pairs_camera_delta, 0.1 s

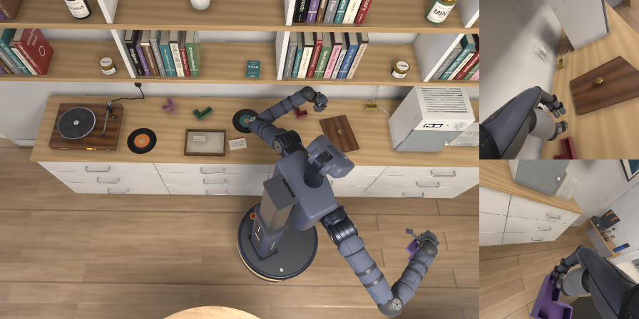R 879 401 1706, 0 42 91, 75 -60 28, 0, tips 16 39 125, 24 52 126, 7 53 126, -10 43 56, -22 42 51. L 450 -288 1982, 0 42 91, -90 40 -19, 12, tips 15 -33 124, 24 -60 125, 6 -60 125, -10 -40 66, -22 -39 59. Base. Camera 1829, 0 -42 -91

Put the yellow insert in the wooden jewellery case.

R: position x=-1 y=+0 z=-1 grip=+1 thumb thumb_x=+3 thumb_y=+17 thumb_z=-7 index index_x=-2 index_y=-9 index_z=-3 middle middle_x=-1 middle_y=-8 middle_z=-4 ring ring_x=+0 ring_y=+0 ring_z=+0 little little_x=+1 little_y=-1 little_z=+1 | L: position x=-1 y=+0 z=+0 rotation rx=+0.0 ry=+0.1 rz=+0.0 grip=+1 thumb thumb_x=+0 thumb_y=+0 thumb_z=+0 index index_x=+0 index_y=+0 index_z=+0 middle middle_x=+0 middle_y=+0 middle_z=+0 ring ring_x=+0 ring_y=+0 ring_z=+0 little little_x=+1 little_y=+0 little_z=+0 | base forward=+1 left=+0 turn_left=-6.6
